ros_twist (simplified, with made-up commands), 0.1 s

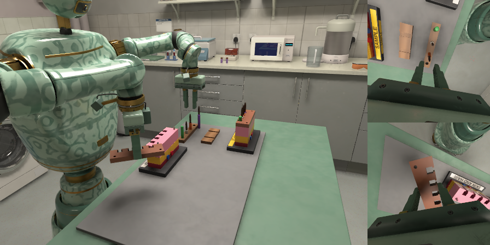R 417 -160 135, 0 0 -100, -60 80 0, 45. L 415 241 129, 0 0 -100, -100 0 0, 24. Base. Camera 780 -664 468, -37 84 -39, 92 39 -3

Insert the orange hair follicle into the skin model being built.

right_twist: {linear: {x: -0.021, y: 0.240, z: 0.022}, angular: {x: 0.05, y: -0.02, z: 1.72}}
right_gripper: {position: 0.039}
left_twist: {linear: {x: 0.000, y: 0.000, z: 0.000}, angular: {x: 0.00, y: 0.00, z: 0.00}}
left_gripper: {position: 0.024}
cmd_vel: {linear: {x: 0.000, y: 0.000}, angular: {z: 0.00}}
